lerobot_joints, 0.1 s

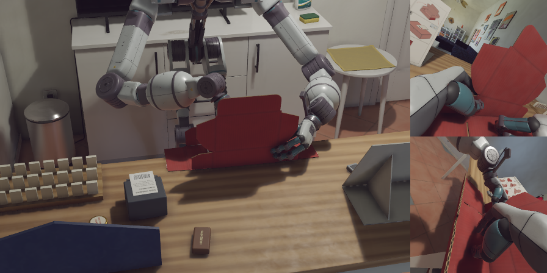R joints 73 29 -51 106 39 -64 -16, 759 14 805, 40 -10 -91, 40 91 7, 36, tips 20 30 153, 30 87 154, 6 87 154. L joints 59 35 -29 89 87 -35 24, 840 113 837, 6 -91 -42, -100 -2 -10, 0, tips 23 -51 153, 31 -68 155, 5 -66 154. Torso joints 391. Base. Camera 2344 -412 1902, -83 15 -54, 18 98 0
{"right_j1.pos": 72.8, "right_j2.pos": 28.8, "right_j3.pos": -51.4, "right_j4.pos": 106.4, "right_j5.pos": 38.7, "right_j6.pos": -64.0, "right_j7.pos": -16.0, "right_grip.pos": 31, "right_thumb_x.pos": 20.3, "right_thumb_y.pos": 30.3, "right_thumb_z.pos": 152.7, "right_index_x.pos": 29.6, "right_index_y.pos": 87.0, "right_index_z.pos": 154.3, "right_middle_x.pos": 5.9, "right_middle_y.pos": 87.1, "right_middle_z.pos": 154.3, "left_j1.pos": 59.2, "left_j2.pos": 34.6, "left_j3.pos": -28.9, "left_j4.pos": 88.6, "left_j5.pos": 87.0, "left_j6.pos": -35.4, "left_j7.pos": 24.2, "left_grip.pos": 0, "left_thumb_x.pos": 23.3, "left_thumb_y.pos": -50.7, "left_thumb_z.pos": 152.7, "left_index_x.pos": 30.7, "left_index_y.pos": -68.3, "left_index_z.pos": 155.1, "left_middle_x.pos": 5.2, "left_middle_y.pos": -66.1, "left_middle_z.pos": 153.7, "t1.pos": 391.2, "forward.pos": 0.0, "left.pos": 0.0, "turn_left.pos": 0.0}

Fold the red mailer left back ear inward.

{"right_j1.pos": 72.0, "right_j2.pos": 29.0, "right_j3.pos": -51.5, "right_j4.pos": 105.1, "right_j5.pos": 38.9, "right_j6.pos": -61.7, "right_j7.pos": -17.2, "right_grip.pos": 34, "right_thumb_x.pos": 21.1, "right_thumb_y.pos": 27.5, "right_thumb_z.pos": 153.6, "right_index_x.pos": 29.9, "right_index_y.pos": 90.6, "right_index_z.pos": 155.0, "right_middle_x.pos": 6.7, "right_middle_y.pos": 86.6, "right_middle_z.pos": 154.8, "left_j1.pos": 53.7, "left_j2.pos": 31.4, "left_j3.pos": -23.4, "left_j4.pos": 89.7, "left_j5.pos": 94.6, "left_j6.pos": -31.2, "left_j7.pos": 3.2, "left_grip.pos": 0, "left_thumb_x.pos": 25.0, "left_thumb_y.pos": -83.4, "left_thumb_z.pos": 136.6, "left_index_x.pos": 28.4, "left_index_y.pos": -40.8, "left_index_z.pos": 141.7, "left_middle_x.pos": 6.1, "left_middle_y.pos": -58.0, "left_middle_z.pos": 148.9, "t1.pos": 390.7, "forward.pos": -0.2, "left.pos": 0.0, "turn_left.pos": 0.0}
